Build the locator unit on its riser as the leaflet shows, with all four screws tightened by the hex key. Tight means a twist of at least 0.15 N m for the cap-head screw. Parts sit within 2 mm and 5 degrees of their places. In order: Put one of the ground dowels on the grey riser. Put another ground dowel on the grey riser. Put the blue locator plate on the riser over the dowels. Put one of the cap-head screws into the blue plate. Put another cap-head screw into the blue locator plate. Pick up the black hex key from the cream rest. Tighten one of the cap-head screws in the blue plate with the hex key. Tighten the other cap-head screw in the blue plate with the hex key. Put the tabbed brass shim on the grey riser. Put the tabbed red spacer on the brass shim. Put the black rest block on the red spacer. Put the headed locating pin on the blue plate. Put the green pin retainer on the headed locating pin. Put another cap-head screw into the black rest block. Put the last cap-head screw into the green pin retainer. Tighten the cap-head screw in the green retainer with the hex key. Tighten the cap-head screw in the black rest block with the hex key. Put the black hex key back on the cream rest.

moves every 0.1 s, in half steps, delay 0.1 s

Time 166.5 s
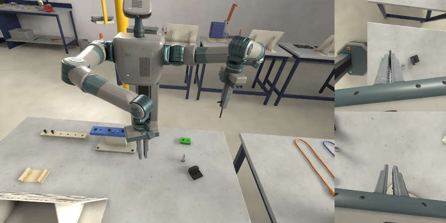C537 R488661378501600500406501466012e413583422 L575615416501600500521500402005e621573483

B511556528
B511557529
B510554527
B509547524
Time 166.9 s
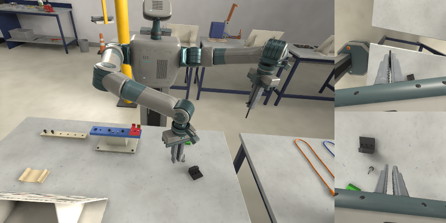C537 R526662375500600500409500459012e445583414 L610616420499600500529500404005e647574490

R490496502 B508537519
B506525513
hold
hold
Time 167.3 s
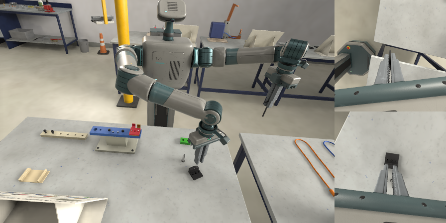C537 R547662375499600500411499455012e467583409 L630616424499600500534500406005e666573496

hold
hold
hold
hold
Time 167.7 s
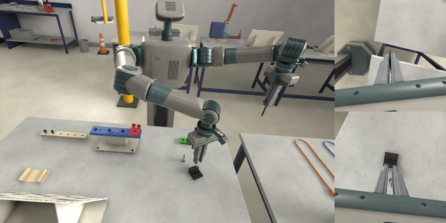C537 R545661375500600500411500455012e468583409 L628615424500600500533500406005e666573496

L501498502500498500500
hold
hold
hold
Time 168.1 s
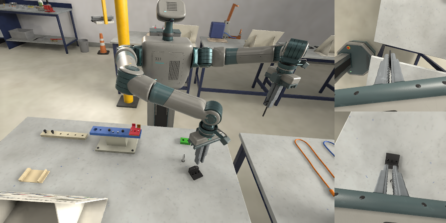C537 R546662375500600500411500455012e468583409 L629616424500600500534500406005e666573497

hold
hold
R494514501500500500540
R491530500500500500540
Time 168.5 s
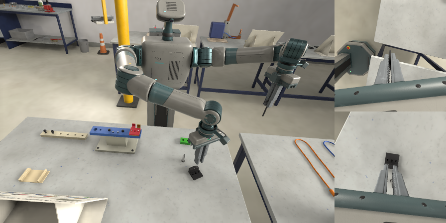C537 R546662375500600500411500455012e468583409 L629616424500600500534500406005e666573496

R488542498500502500540
R493540499500502500518
R496526500
hold
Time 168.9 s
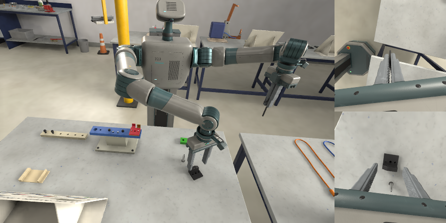C537 R545668374500600500410500455070e468586409 L629616424500600500534500406005e666573496

hold
R497498503
hold
hold
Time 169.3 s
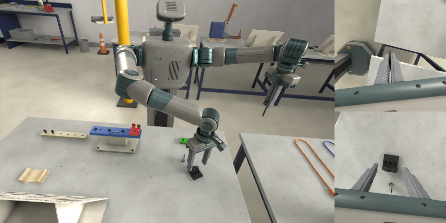C537 R545669374500600500410500455070e468587408 L629616424500600500534500406005e666573496

hold
R499518503
R497538503
R497554503
R497554503
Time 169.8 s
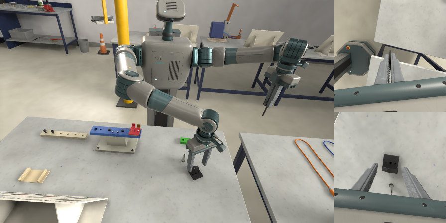C537 R545672374500600500410500455070e468589408 L629616424500600500534500406005e666573496

R498546501
R499536503
R499520503
R497508503
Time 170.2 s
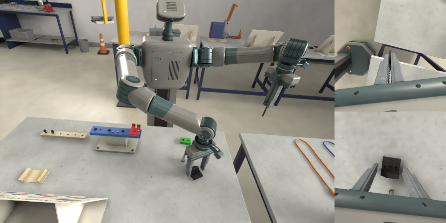C537 R545680374500600500410500456070e469594408 L629616424500600500534500406005e666573496

hold
hold
hold
hold
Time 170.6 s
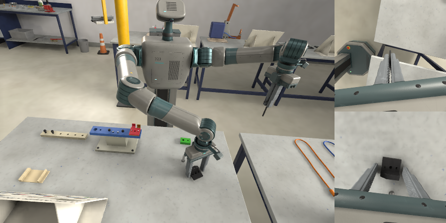C537 R545682375500600500410500455070e469595408 L629616424500600500534500406005e666573496

R498498501499500498460
R498498501499500498460
R498498501500500500460
R499498503500500500490
R499486503500496500490
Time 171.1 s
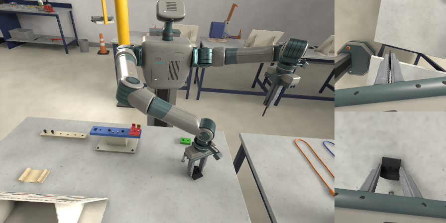C537 R545682374500600500410500455050e468595408 L629616424500600500534500406005e666573496

R497462503500490500490
R484432509500472500500
R463404520500448500500
R433396536500422500500
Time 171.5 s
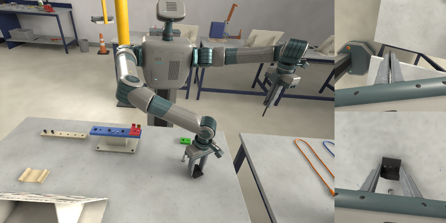C537 R545677375500600500413500451050e468592408 L629616424500600500534500406005e666573496

R405406548500402500500
R390426557502390499500
R384444559503384501500
R387456560503382501500
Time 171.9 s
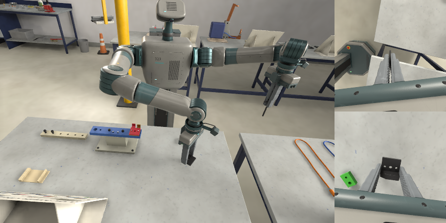C537 R532662381501600499448499415050e451582407 L629616424500600500534500406005e666573496

R389464560501380502500e387484512
R390468559501380502500e392486517
R390468559501380502500e390488522
R390468557501382502500e389494526
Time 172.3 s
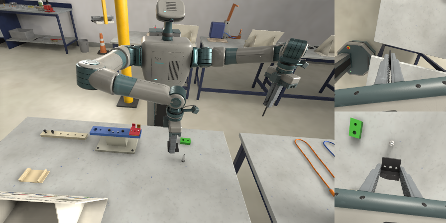C537 R514656390501600499514499401050e430578409 L629616424500600500534500406005e666573497

R386468559503382501500e389500531
R382468560501382502500e388498538
R376466565501382502500e381498548
R375468568501390502500e380502555
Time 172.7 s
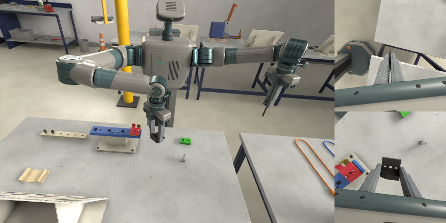C537 R495651399501600499573499432050e411577414 L629616424500600500534500406005e666573497

R378472566501404502500e384506559
R396488556501426502500e408508553
R425506539501450502500
R456516524503472501500
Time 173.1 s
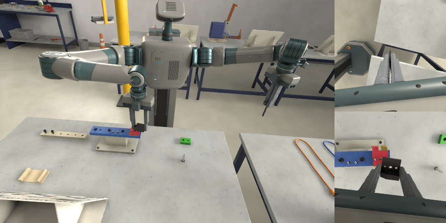C537 R476647410501600499599499483050e391578423 L628616424500600500534500406005e666573497

R479512511
R492504506501496502500
hold
hold
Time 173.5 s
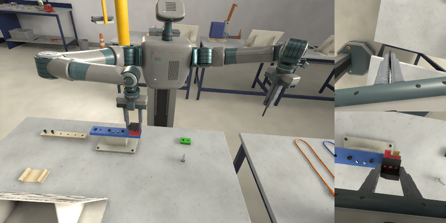C537 R470649412501600500600499495050e386580426 L629616424500600500534500406005e666573496

hold
R498510501502498499500
R500524500504498500500
R498530501
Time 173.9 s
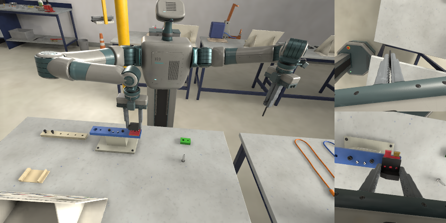C537 R470649412500600500600500496050e386580426 L629616424500600500534500406005e666574496

R499528503
R499522503
R499516503
hold
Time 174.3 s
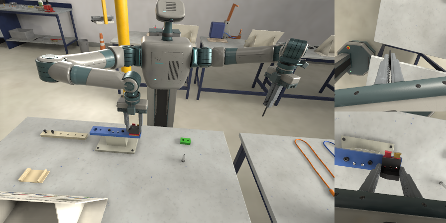C537 R470654412500600502600500496050e387583425 L629616424500600500534500406005e666574496

hold
hold
hold
R498502501500500500515
R498502501500500500512
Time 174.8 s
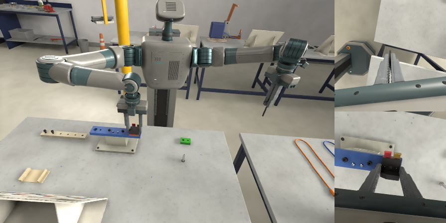C537 R470655412500600502600500496050e386584425 L629616424500600500534500406005e666574496

hold
hold
R499494503
R499474503
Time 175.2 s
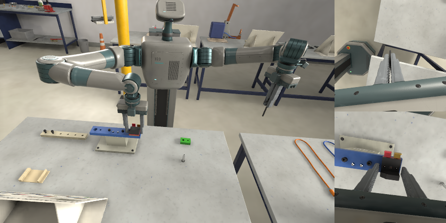C537 R470656412500600502600500496062e387584425 L629616424500600500534500406005e666574496

R503450501
R524430494
R551424482500502500500e552452475
R588452471500504500500e587462455
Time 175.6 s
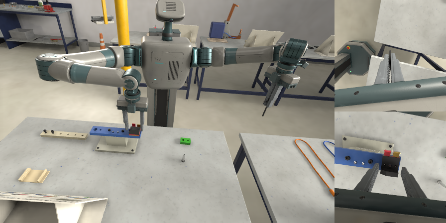C537 R471650412500600501600500496062e387581425 L628616424500600500534500406005e666574496

R613486459e610482443
R627518456498504501500e626504439
R632532453497504499500e632514442
R630538454497506499500
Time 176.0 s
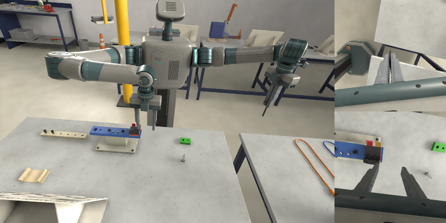C537 R488645406500600502600501494062e404576417 L629616424500600500534500406005e666573496

R630538454497506499500
R630538452497506499500
R630540452497506497500
R622542455
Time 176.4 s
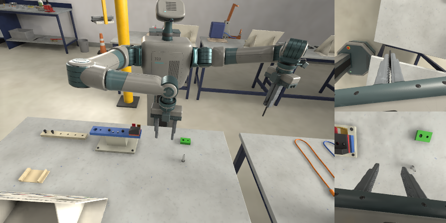C537 R510651398499600502600501491062e426579409 L629616424500600500534500406005e666573496

R610546461497504497500
R581546471
R551544482
R522530490
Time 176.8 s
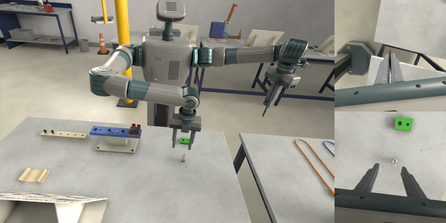C537 R530659391500600501599501488062e446585406 L629616424500600500534500406005e666573496

hold
hold
hold
hold
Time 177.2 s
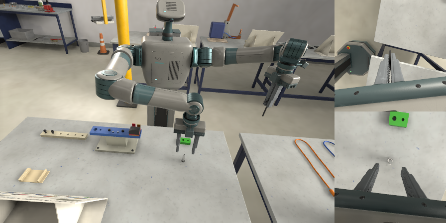C537 R533663390500600500599500488062e449588406 L628616424500600500534500406005e666573496

R499522507500500500470
R498546510e508522499
R496566511
R496566506
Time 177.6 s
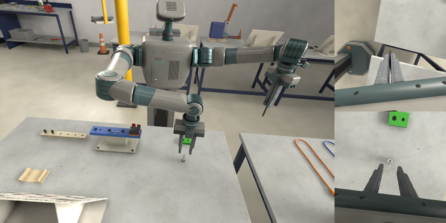C537 R533666391500600500599500488032e449589406 L629616424500600500534500406005e666573496

R496558506
R497544503
R499526503
hold
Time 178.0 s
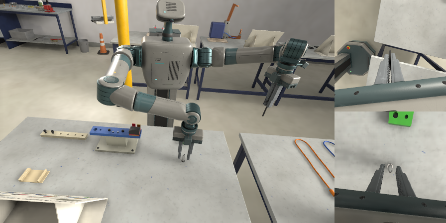C537 R532676391500600500599500488032e449594406 L629616424500600500534500406005e666574496

R499502503
hold
hold
R496498502498500501468
hold
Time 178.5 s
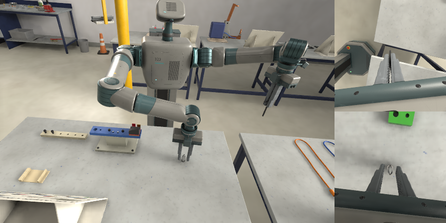C537 R533678391500600500599500488032e450595406 L629616424500600500534500406005e666574496

hold
hold
R496484502
R494462501
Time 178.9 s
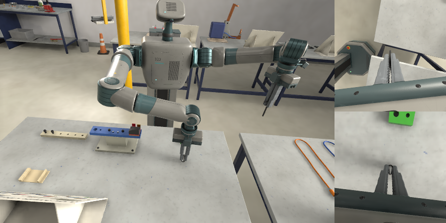C537 R532678391500600500599500488011e450595406 L629616424500600500534500406005e666574496

R471440499
R439428496
R404430494502502499500
R379440492
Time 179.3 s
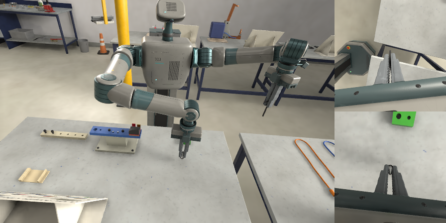C537 R529670391500600499599500488011e445591406 L629616424500600500534500406005e666574496

R363454492502502499500
R359464492
R357468497e374482531
R357468503501502502500e377478538
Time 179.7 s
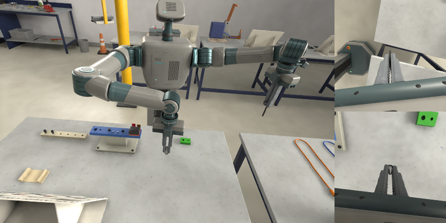C537 R508662389501600500599499487011e425586409 L628616424500600500534500406005e666574496

R357468512
R358470520
R360470528501502502500
R360470535
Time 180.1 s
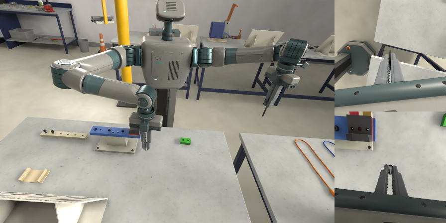C537 R484657390500600500599500487011e403583416 L629616424500600500534500406005e666573497

R364472544
R365472550500502500500e386496583
R368472558e391496589
R370472563e396498596
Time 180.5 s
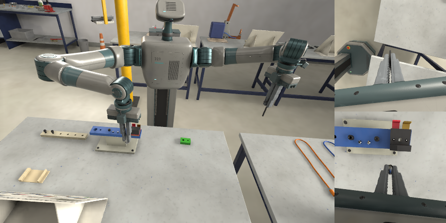C537 R462652396500600499599500486011e382582428 L629616424500600500534500406005e666573497

R372474567503502501500e399500603
R373474569
R376478567
R382484565
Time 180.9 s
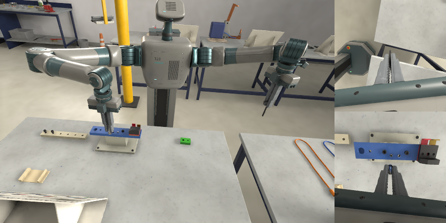C537 R440648406501600499599499485011e364582446 L628616424500600500534500406005e666573497

R401496554
R429512537501502502500
R459518522
R481514511
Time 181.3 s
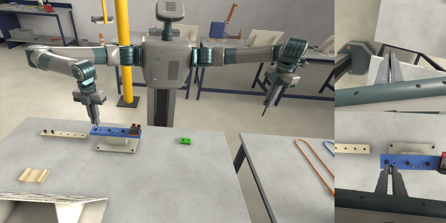C537 R423647415501600500599499484011e352586463 L628615424500600500534500406005e666573496

hold
hold
hold
R502512504
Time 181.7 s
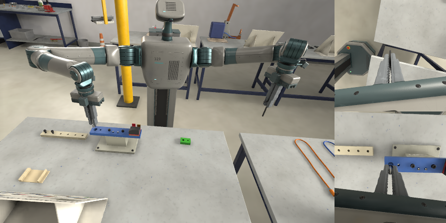C537 R420649416500600500599500484011e351587465 L628616424500600500534500406005e666573496

R502524504
R502532504
R501528502
R501522502
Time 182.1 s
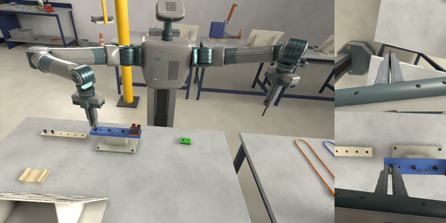C537 R421653416500600500599500484011e351588465 L628616424500600500534500406005e666573496

R499516503
hold
hold
R501500502
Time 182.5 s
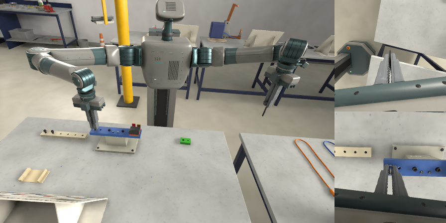C537 R421655416500600500599500484011e351589465 L628616424500600500534500406005e666573496

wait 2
R499500503500500500540
R499500503500500500540
R499500503500500500534
hold
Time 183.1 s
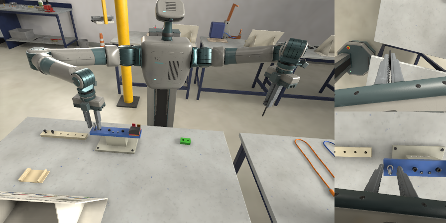C537 R421656416500600500599500484050e351589465 L628616424500600500534500406005e666573496

hold
hold
R500486500
R500464500
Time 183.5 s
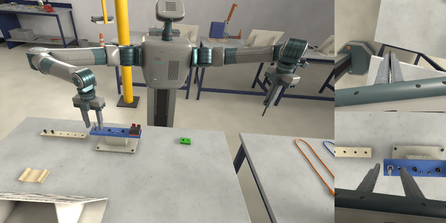C537 R420656416500600500599500484056e351589465 L628616424500600500534500406005e666573496

R510436502499504498500e508470492
R528412505500510500500
R560416507500518500500
R597442508500526500500
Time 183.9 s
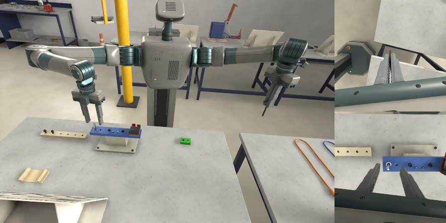C537 R423645416500600500598500480056e351586464 L628616424500600500534500406005e666573496

R623476507500534500500
R637500508500540500500e582462392
R637512510502544499500
R636514513501546497500
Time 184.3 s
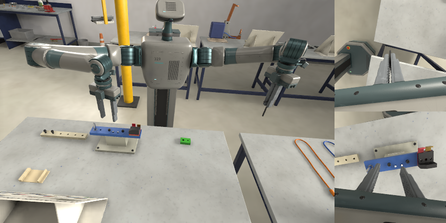C537 R443641417499600500592501462056e362579449 L628616424500600500534500406005e666573496

R632516512499548498500
R627514510499548498500e607478410
R621514508499548498500e608478418
R620514509499548498500e611478425
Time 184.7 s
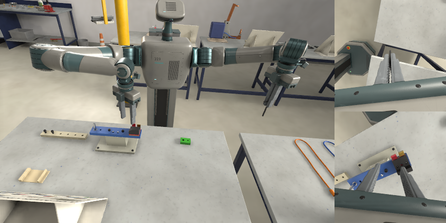C537 R465644419499600500578501438056e379574433 L628616424500600500534500406005e666573496

R618514510499548498500e612484432
R616514511499548498500e617486438
R615514509499548498500e616490445
R615514509499548498500e618492451
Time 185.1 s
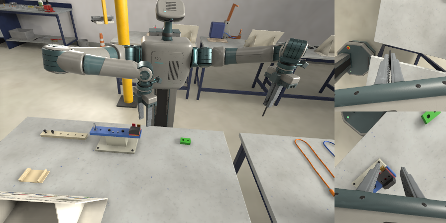C537 R485646420499600500558501419056e398570421 L629616424500600500534500406005e666573496

R617514508499548498500e621494456
R620514509499548498500e623498462
R624516509498548496500e628500468
R628518509499548498500e635502474
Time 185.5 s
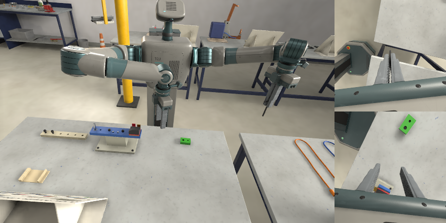C537 R505649421499600500533501406056e419568413 L629616424500600500534500406005e666573496

R631526510499546498500e637508479
R631536510499544498500e640518485
R618554510499540498500e626532489
R595574507498534496500
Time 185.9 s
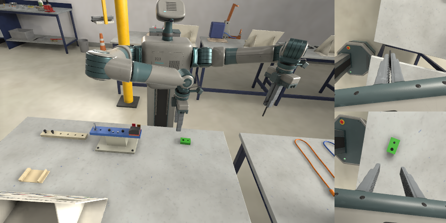C537 R527654423499600500507501400056e442569409 L629616424500600500534500406005e666573496

R563580505498526496500
R529574502499518498500
R510552502499510498500
R498528501
